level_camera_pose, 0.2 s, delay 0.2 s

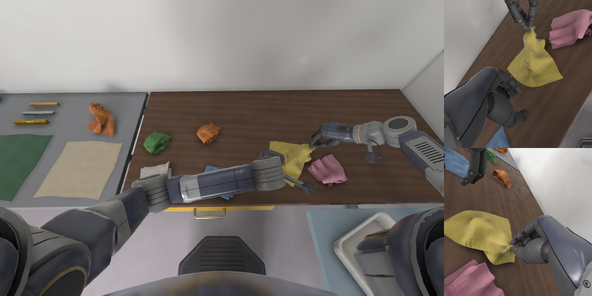R 360 582 382, -17 98 11, -81 -20 55, 0, tips 15 48 123, 23 58 127, 5 45 122, -13 47 122, -28 49 109. L 170 587 268, 0 100 0, -45 0 -89, 36, tips 15 -22 124, 21 -72 125, 4 -72 125, -12 -73 122, -28 -74 109. Base. Head 0 57. Camera 1469, 0 84 54, 100 0 0
R590645345483598511419480555000t500500500i500500500m500500500r500500500l500500500 L542647317500600500455500411036t500500500i500500500m500500500r500500500l500500500 B500500500 E500500

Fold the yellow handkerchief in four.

R590645345483598510416480551000t505534479i496474488m500496498 L549648319500600500460500408036
